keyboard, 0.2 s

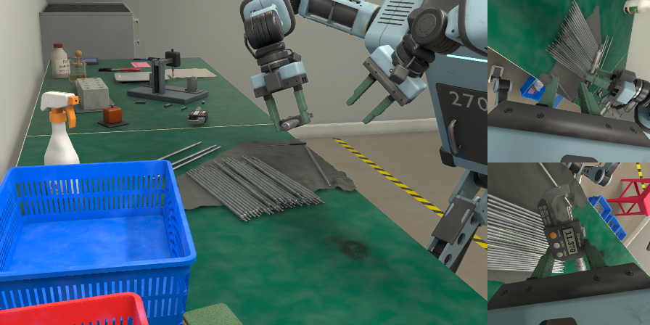R 112 331 1214, 31 92 -23, 86 -38 -34, 53. L 239 272 1109, -52 78 35, -63 -63 45, 38. Camera 485, 1 33 94, 100 -2 0

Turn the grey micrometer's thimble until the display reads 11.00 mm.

R> f1 k7 q18 j4 x10 L> a8 f6 w18 i4 e1 j7
